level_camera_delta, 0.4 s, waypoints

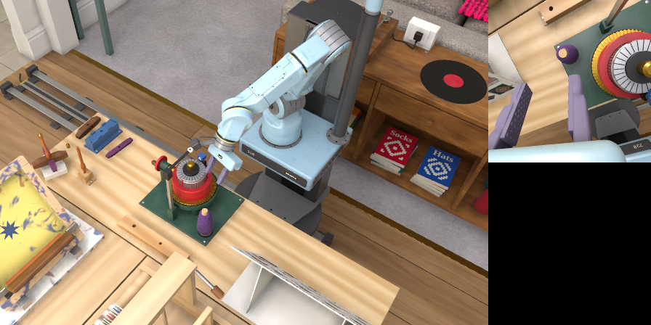R -54 1157 915, -38 85 -35, -66 2 75, 42. Base. Camera 1423, 3 77 63, 100 -4 0

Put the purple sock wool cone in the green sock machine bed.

R505474509500500500503 B500500500
